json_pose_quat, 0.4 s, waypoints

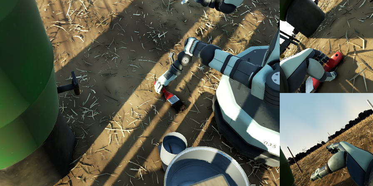R 543 -97 467, 62 78 5, 75 -61 26, 81, tips 13 -10 103, 18 89 104, 3 90 105, -11 90 102. L 516 49 13, 7 2 -100, -47 -88 -5, 42, tips 12 -12 104, 18 -67 105, 4 -67 105, -10 -67 102. Camera 246 921 1194, 24 -54 -81, -90 -43 2
{"right": {"position": [0.543, -0.097, 0.467], "rotation": [0.227, -0.578, -0.378, -0.687], "gripper": 0.081, "thumb": [0.013, -0.010, 0.103], "index": [0.018, 0.089, 0.104], "middle": [0.003, 0.090, 0.105], "ring": [-0.011, 0.090, 0.102]}, "left": {"position": [0.516, 0.049, 0.013], "rotation": [0.018, -0.969, 0.245, -0.029], "gripper": 0.042, "thumb": [0.012, -0.012, 0.104], "index": [0.018, -0.067, 0.105], "middle": [0.004, -0.067, 0.105], "ring": [-0.010, -0.067, 0.102]}}

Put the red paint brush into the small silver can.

{"right": {"position": [0.543, -0.097, 0.466]}, "left": {"position": [0.514, 0.049, 0.010], "rotation": [0.020, -0.969, 0.245, -0.028], "gripper": 0.033, "thumb": [0.013, -0.016, 0.105], "index": [0.018, -0.062, 0.105], "middle": [0.004, -0.062, 0.105], "ring": [-0.010, -0.062, 0.102]}}
